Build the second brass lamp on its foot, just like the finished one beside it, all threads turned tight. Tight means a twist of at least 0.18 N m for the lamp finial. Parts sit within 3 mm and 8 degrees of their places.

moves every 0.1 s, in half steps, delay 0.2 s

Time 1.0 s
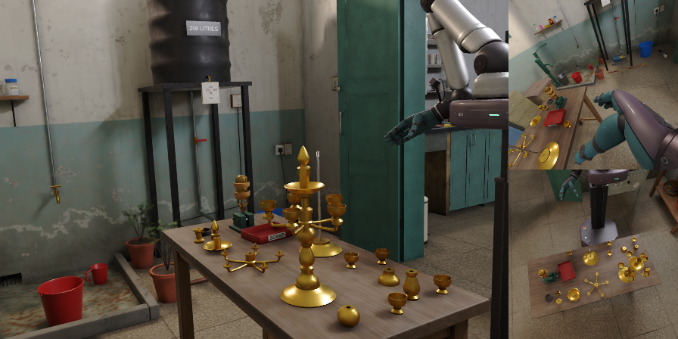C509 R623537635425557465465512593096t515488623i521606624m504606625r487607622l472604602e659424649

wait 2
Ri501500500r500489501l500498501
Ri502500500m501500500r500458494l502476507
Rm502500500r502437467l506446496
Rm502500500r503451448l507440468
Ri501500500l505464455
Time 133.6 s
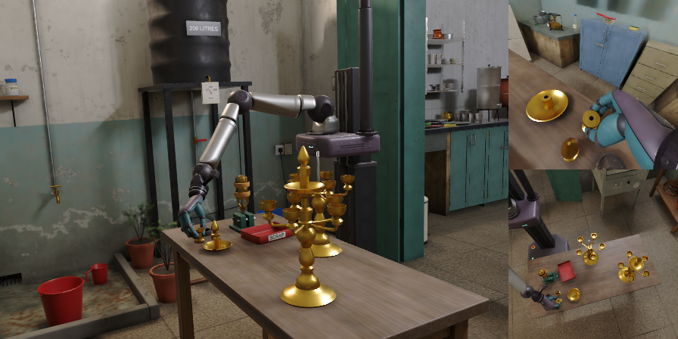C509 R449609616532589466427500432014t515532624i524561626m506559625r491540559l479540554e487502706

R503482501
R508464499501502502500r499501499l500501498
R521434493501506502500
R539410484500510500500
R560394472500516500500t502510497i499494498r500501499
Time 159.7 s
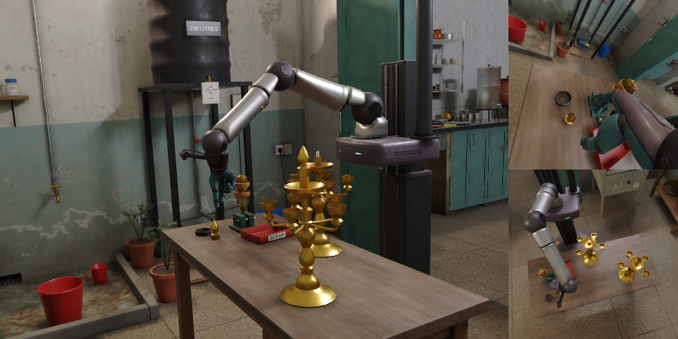C509 R465586618499600500515500599053t515513625i524581626m506581625r490540566l479539560e523485636

R488526521
R495512510500502500500
R499504504
hold
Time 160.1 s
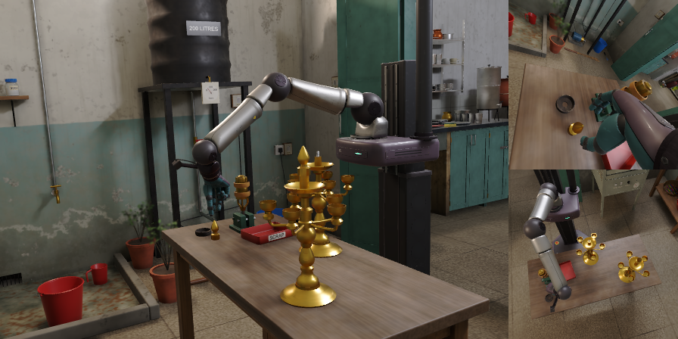C509 R463591622500600500518500598053t515513625i524581626m506581625r490540566l479539560e520491638

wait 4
R503498501
R502498499
hold
hold
R503498501
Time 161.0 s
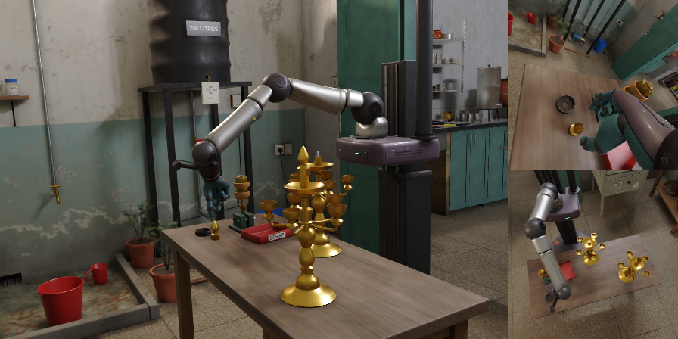C509 R463591622500600500518500598053t515513625i524581626m506581625r490540566l479539560e520491638

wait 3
R503512501m500499500
R503526501t500501500i499499500
R502550499t501506499i499497499m500497499r500500499l500501499
R504566499t500504500i500496500m500496500r500501500l500501500
R504574499t500504500i500498500m500497500
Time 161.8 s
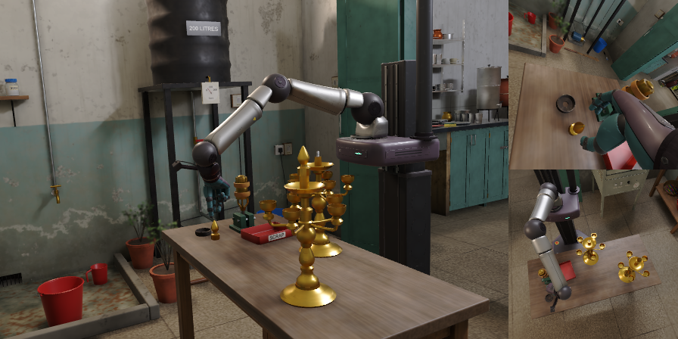C509 R463594622500600500518500598050t515514624i523579625m506580625r490540566l479539559e520493637

R504572499t500503500i500497500m500496500r500500501e497554480
R502564499t500504500i500498500m500498500r500500499e499550479
R504554499i500496500m500497500r500499500e497548484
R503544501t500503500i500498500r500500499e497542491
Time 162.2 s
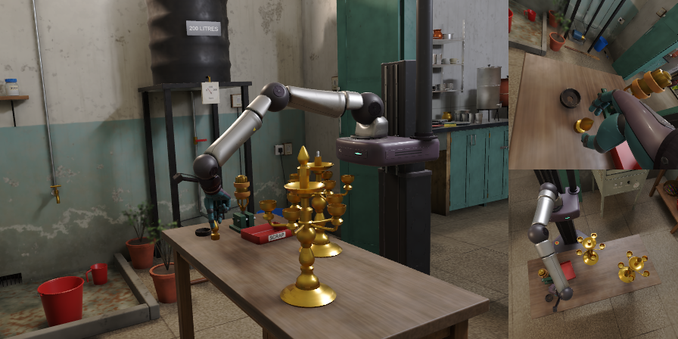C509 R463604621500600500518500598042t515519624i523576625m506576625r490541566l478540560e519502635

R503532501t500501500i500498500m500498500r499500500
R501520502t500505500i500498500m500498500r500500499l501500499
R501510502t500499500i500499500m500499500r500500501l501499500
hold
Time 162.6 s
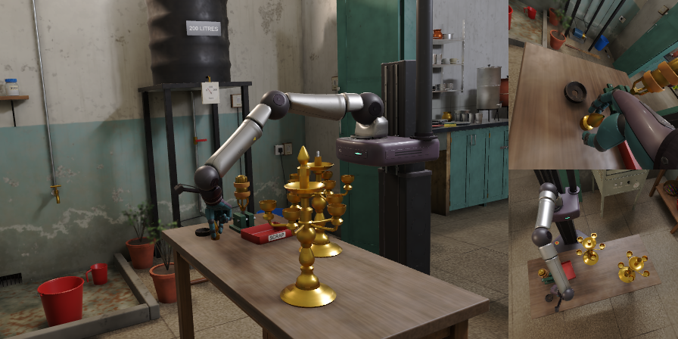C509 R463611621500600500518500598036t515522624i524573625m506573625r490540566l479540559e519507634

Rt500504500i500495500m500495500
Rt500505500
Ri500495500m500495500
Rt500504500i500495500m500495500
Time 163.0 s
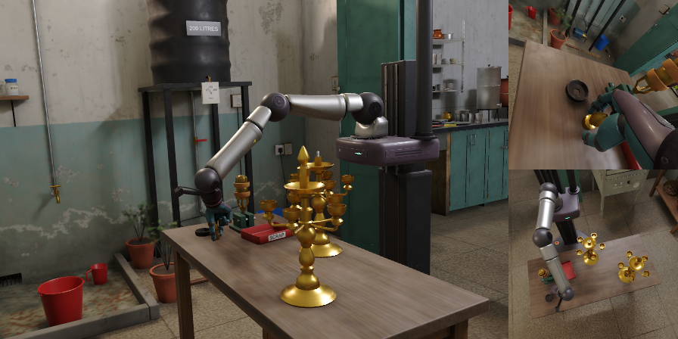C509 R463612621500600500518500598031t515524624i524570625m506570625r490540567l479539560e519507634

Rt500504500i501500500
Rt500503499i500498499m500499499r500500499
Rt501509498i499496499m500498499r500500497l500501498
Rt501514496i499493498m500495498l500500497
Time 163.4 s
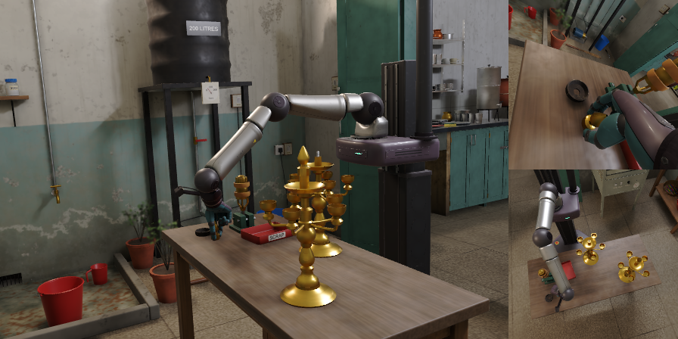C509 R463612621500600500518500598025t515527625i524567625m506566625r490540566l479539560e519507634

Rr500500497l501500497
Rt501514496i499492498m499493497r500500497l501500497
Rr500500497
Rm500493498r500500497l500500498
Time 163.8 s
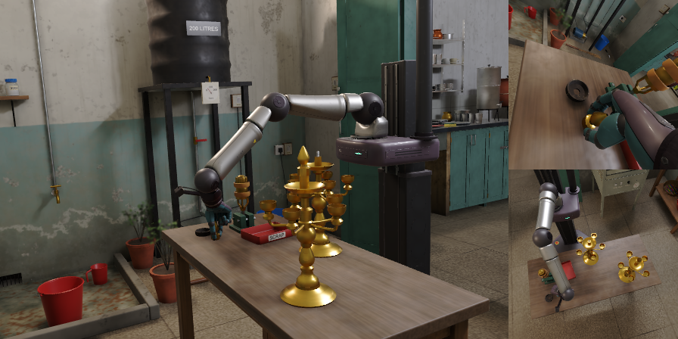C509 R463612621500600500518500598023t515528624i524567625m506566625r490540562l479539556e519507634

Rr500500497l500500498
hold
Rr500501498l500501498
R503496501
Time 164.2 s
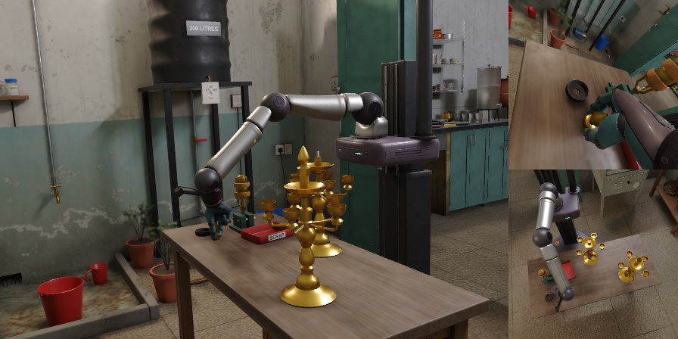C509 R463612621500600500518500598023t515528624i524566625m507565625r491540559l479540553e519507634

R504482499500496500500
R507462495500490500500r499501498l500501499
R516430484500472500500
R527404474500454500500
R534386465500438500500t502513496r500502499l500501499
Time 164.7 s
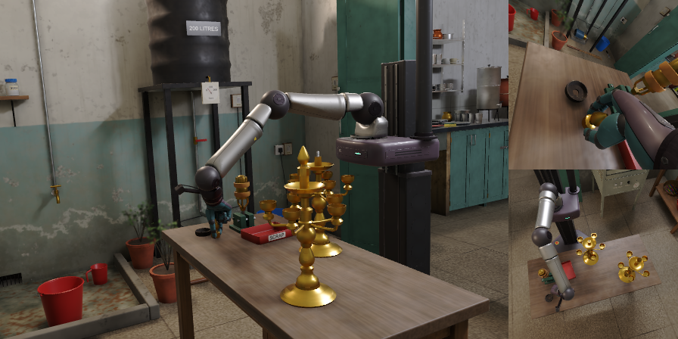C509 R464606620500600500510500599023t515528624i524567625m507565625r490541556l478541551e519502634

R542382462500428500500
R544384461500424500500
R546386461500422500500
R546382463500422500500e564372520
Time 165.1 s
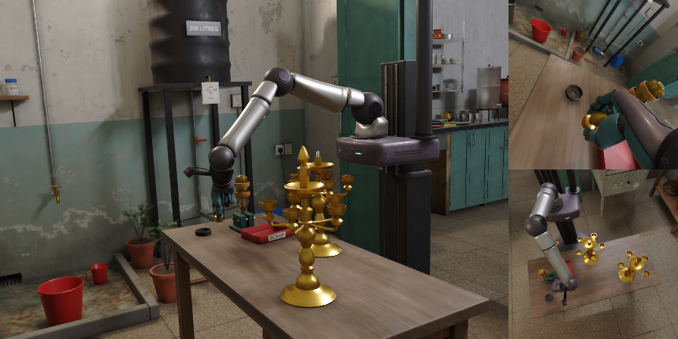C509 R470588614500600500474500596023t516528624i524566625m507565625r490543556l478542551e524481636

R547378464500422500500
R549372466500422500500
R553366469500422500500
R558364471500424500500
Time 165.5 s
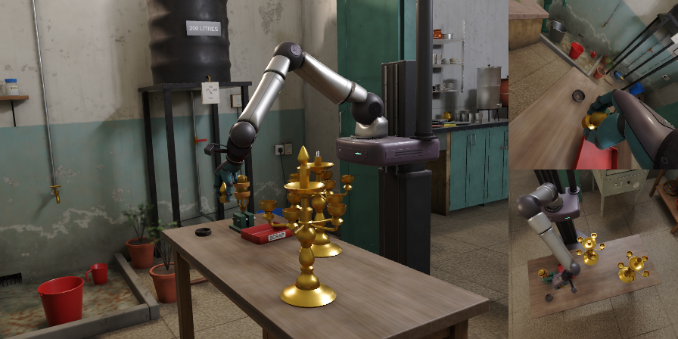C509 R476572608500600500441500581023t516528624i524566625m507565625r490543556l478542551e535461640

R564362471500424500500
R574368470500424500500
R584376468500422500500
R596390466500422500500
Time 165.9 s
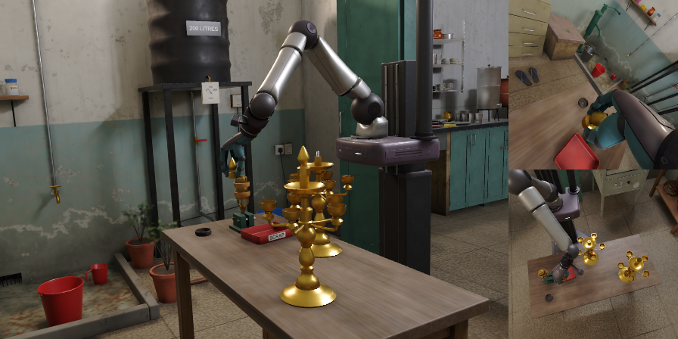C509 R485552603500600500414500550023t516528624i524566625m507565625r490543556l478542551e550444649

R606404463500422500500
R618422461500422500500
R627440457500422500500
R636458454500424500500
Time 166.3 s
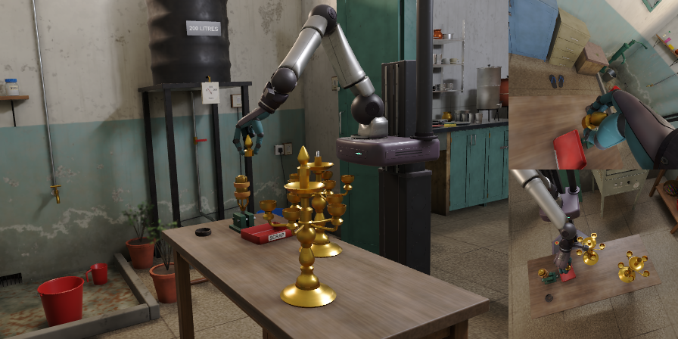C509 R500536597500600500401500511023t516528624i524566625m507565625r490543556l478542551e568433657

R640472453500424500500
R644486451500426500500
R640496453499430498500
R627504457499438498500
